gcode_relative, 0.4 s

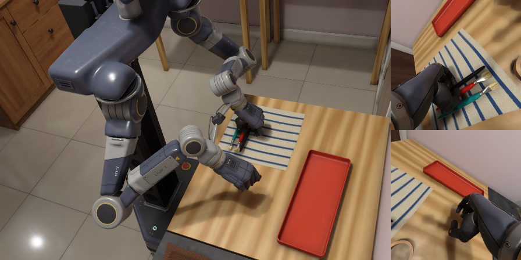R 392 -182 66, 0 17 -99, 100 -2 0, 11, tips 17 29 107, 18 65 108, 7 43 74, -10 40 66, -21 39 60. L 333 47 4, -21 11 -97, -98 0 21, 2, tips 18 -34 106, 19 -56 108, 7 -45 64, -10 -42 58, -22 -42 52. Base. Camera 655 -783 1027, -37 57 -73, 91 38 -16

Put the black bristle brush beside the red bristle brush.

T1 G91 G1 X0.0 Y0.0 Z0.0 A0.0 B0.0 C0.0 S10.8
T2 G91 G1 X0.0 Y0.0 Z0.0 A0.0 B0.0 C0.0 S3.2
T2 M100 (thumb) -0.7 5.1 1.0
T2 M100 (index) -0.8 -5.3 1.8
